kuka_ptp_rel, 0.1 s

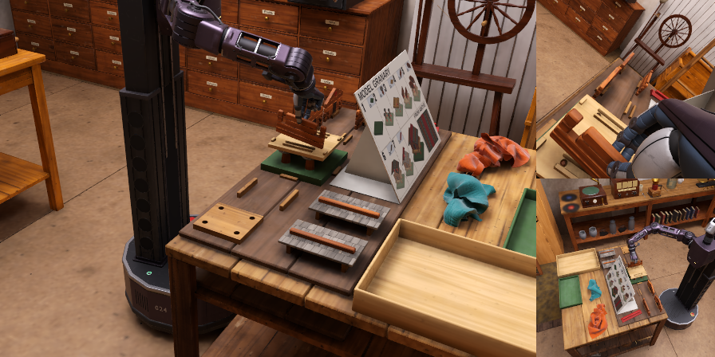R joints 89 61 -104 69 134 -70 -81, 497 -315 175, -6 2 -100, 19 98 1, 6, tips 13 27 104, 20 46 105, 6 45 106, -9 35 47, -19 35 43. Torso joints 750. Base. Camera 834 -1676 778, -26 83 -49, 95 31 3

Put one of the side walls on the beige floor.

GRIP(0.0)
